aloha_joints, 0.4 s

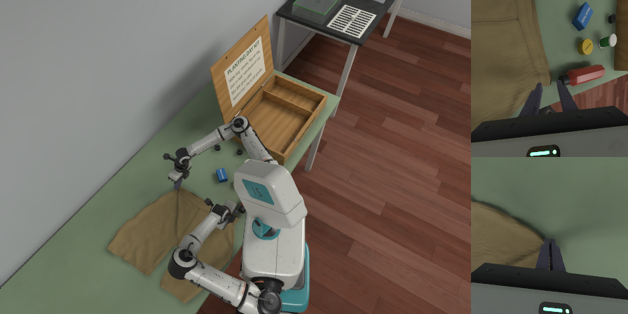R joints 99 61 -118 91 -87 55 54, 528 -365 24, 22 10 -97, -41 -89 -18, 3. L joints 105 -12 -110 104 -81 39 86, 221 -209 77, -15 -41 -90, -40 -81 43, 39. Torso joints 341. Base. Camera 118 539 1621, 7 -58 -81, -99 -12 0
[1.831, -0.211, -1.919, 1.818, -1.421, 0.674, 1.506, 0.30, 1.721, 1.069, -2.068, 1.591, -1.525, 0.963, 0.949, 0.03, 0.341, 0.000, 0.000, 0.000]

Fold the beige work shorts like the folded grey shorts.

[1.929, -0.029, -1.824, 1.888, -1.288, 0.837, 1.369, 0.37, 1.719, 1.067, -2.069, 1.590, -1.527, 0.962, 0.951, 0.00, 0.341, 0.000, 0.000, 0.000]
